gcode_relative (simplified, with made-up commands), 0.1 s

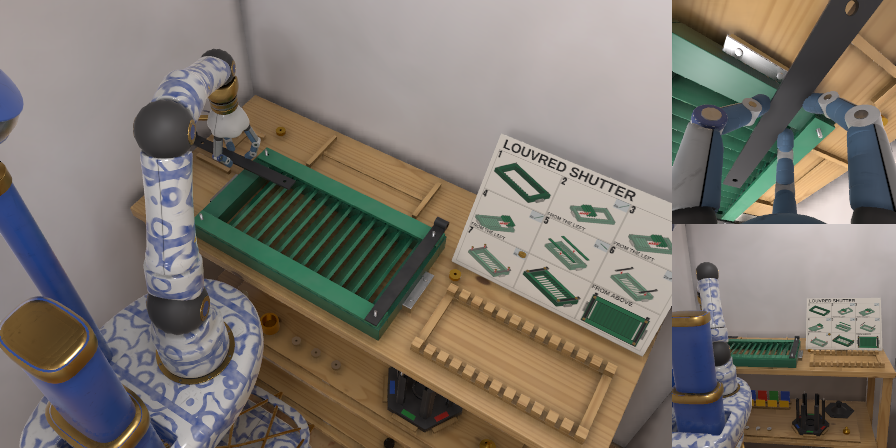R 456 191 102, 1 0 -100, 100 0 1, 37, tips 0 -23 148, 23 15 147, -24 16 147. Base. Camera -328 -629 1220, 51 36 -78, 54 -84 -3

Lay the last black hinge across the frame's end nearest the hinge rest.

G91 G1 X-1.7 Y-3.0 Z0.3 A0.0 B0.0 C-7.3 S22.1
